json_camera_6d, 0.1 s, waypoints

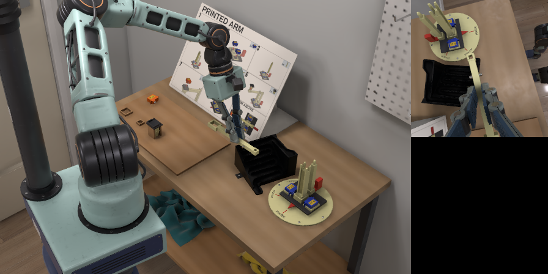R 85 -8 1652, 23 88 41, -73 44 -52, 11. Base. Camera 1211, 0 -77 -64
{"arm": {"position": [0.085, -0.008, 1.652], "rotation": [0.642, 0.179, -0.746, -0.730, 0.439, -0.523], "gripper": 0.011}, "base": [0.000, 0.000, 0.000]}

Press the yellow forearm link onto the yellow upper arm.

{"arm": {"position": [0.098, -0.004, 1.641], "rotation": [0.739, 0.108, -0.665, -0.616, 0.510, -0.601], "gripper": 0.000}, "base": [0.000, 0.000, 0.000]}
